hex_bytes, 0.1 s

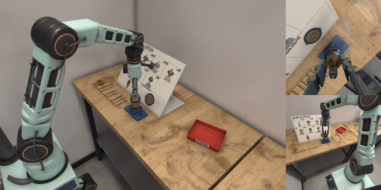R -41 596 778, 0 100 0, 8 0 -100, 38. Base. Camera 722, 0 61 79, 100 0 0

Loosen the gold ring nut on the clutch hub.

80B8067FF7FD8005ACD76800800800
